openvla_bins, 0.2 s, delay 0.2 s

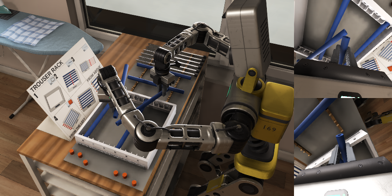R 72 -28 1396, 3 73 68, 70 48 -54, 19. L -130 49 1253, 8 66 75, -99 -2 13, 19. Base. Camera 1063, -2 -71 -70

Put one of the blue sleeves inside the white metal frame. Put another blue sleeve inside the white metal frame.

117 143 118 125 106 110 0 108 155 132 128 139 143 0 128 128 128
